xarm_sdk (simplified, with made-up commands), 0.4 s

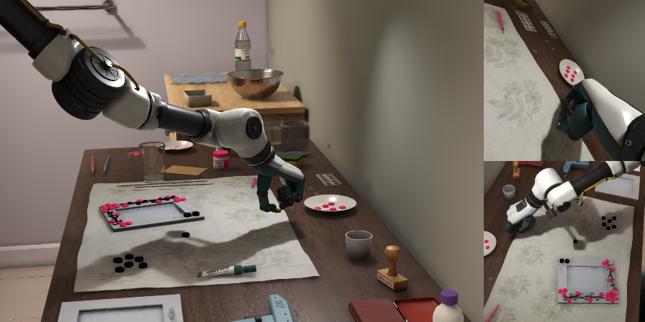R 389 -648 711, 0 0 -100, 82 -57 0, 4, tips 17 32 107, 18 58 108, 7 44 71, -10 40 63, -21 39 57. Camera -1117 -1075 1249, 91 31 -26, 31 -95 -2
arm.set_servo_cartesian([389.4, -648.0, 710.7, 179.8, 0.1, 55.0])
arm.set_gripper_position(32)
arm.move_thumb(17.4, 32.5, 106.7)
arm.move_index(18.2, 58.4, 108.5)
arm.move_middle(6.5, 43.6, 70.6)
arm.move_ring(-9.7, 40.2, 62.7)
arm.move_little(-21.0, 39.2, 56.8)

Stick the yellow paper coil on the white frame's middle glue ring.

arm.set_servo_cartesian([393.4, -572.9, 748.3, 179.8, -0.2, 50.0])
arm.set_gripper_position(12)
arm.move_thumb(17.1, 33.7, 106.2)
arm.move_index(18.3, 56.4, 107.6)
arm.move_middle(6.5, 43.6, 70.5)
arm.move_ring(-9.8, 40.3, 62.5)
arm.move_little(-21.5, 39.2, 57.3)
